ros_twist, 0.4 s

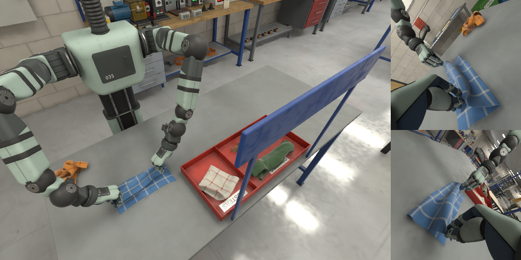R 481 -225 58, 0 -1 -100, 4 100 -1, 0, tips 14 30 106, 18 42 105, 4 42 107, -11 38 102. L 443 -15 52, 0 -1 -100, -17 99 -1, 0, tips 12 -38 104, 20 -46 107, 4 -33 103, -10 -38 102. Base. Camera 922 -155 770, -58 39 -72, 57 82 -1

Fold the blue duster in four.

right_twist: {linear: {x: -0.053, y: -0.006, z: 0.034}, angular: {x: 0.00, y: 0.00, z: -0.01}}
right_gripper: {position: 0.000}
right_thumb: {thumb_x: 0.000, thumb_y: 0.000, thumb_z: 0.000}
right_index: {index_x: 0.000, index_y: 0.000, index_z: 0.000}
right_middle: {middle_x: 0.000, middle_y: 0.000, middle_z: 0.000}
right_ring: {ring_x: 0.000, ring_y: 0.000, ring_z: 0.000}
left_twist: {linear: {x: -0.048, y: -0.005, z: 0.022}, angular: {x: 0.00, y: 0.00, z: 0.00}}
left_gripper: {position: 0.000}
left_thumb: {thumb_x: 0.000, thumb_y: 0.000, thumb_z: 0.000}
left_index: {index_x: 0.000, index_y: 0.000, index_z: 0.000}
left_middle: {middle_x: 0.000, middle_y: 0.000, middle_z: 0.000}
left_ring: {ring_x: 0.000, ring_y: 0.000, ring_z: 0.000}
cmd_vel: {linear: {x: 0.000, y: 0.000}, angular: {z: 0.000}}
